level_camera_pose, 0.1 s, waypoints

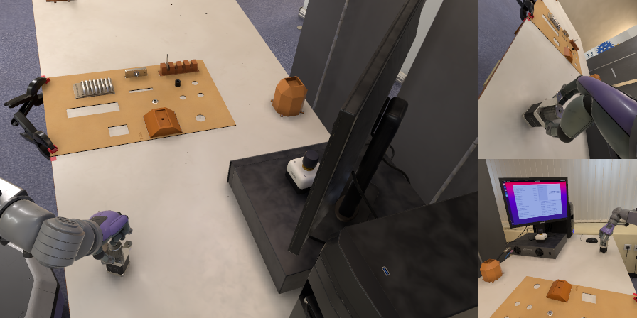R -173 836 499, 28 96 1, 7 -3 100, 42, tips 15 18 122, 24 76 123, 6 75 123, -8 29 70, -18 31 61. Camera 921, 8 73 68, 99 -11 0
R457709375528596501507497600042t500500500i500500500m500500500r500500500l500500500

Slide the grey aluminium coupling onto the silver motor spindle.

R457709375528596501507497600041t500501500m500501500r499502507l500500506
